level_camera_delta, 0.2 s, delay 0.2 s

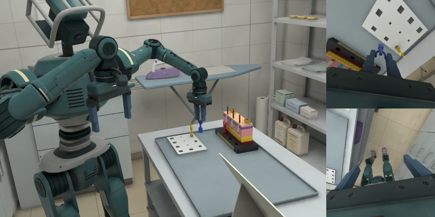R -167 343 898, 0 100 0, -65 0 -76, 110. L 139 584 1495, 0 100 -1, -64 0 77, 28. Base. Camera 1573, -2 33 94, 100 6 0

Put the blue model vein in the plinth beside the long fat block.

R500500500 L531477495500427500492 B500500500
